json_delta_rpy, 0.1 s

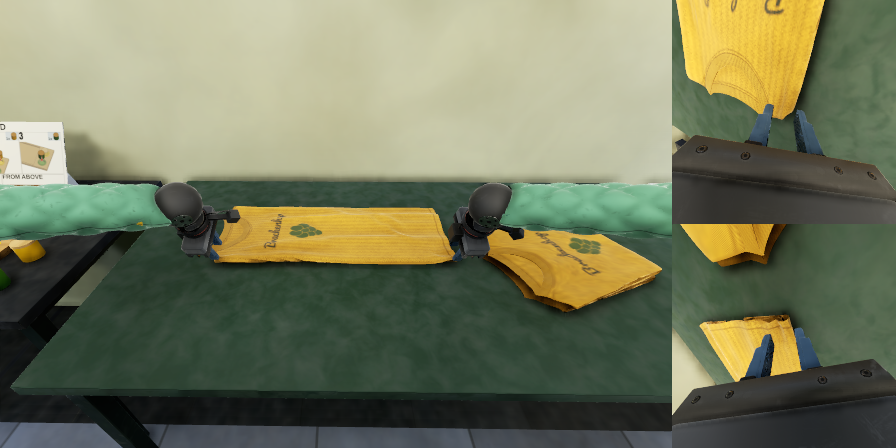R 740 -309 55, 41 0 -91, -91 1 -41, 30. L 743 309 57, 42 0 -91, -91 0 -42, 30. Base. Head 0 36. Camera 149 0 566, 81 0 -59, 0 -100 0

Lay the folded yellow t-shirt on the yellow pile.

{"right": {"position": {"x": -0.7, "y": -0.1, "z": 6.8}, "rotation": {"roll": 0.0, "pitch": 1.2, "yaw": 0.0}}, "left": {"position": {"x": 0.3, "y": 0.5, "z": 6.0}, "rotation": {"roll": 0.0, "pitch": 1.4, "yaw": -0.1}}}
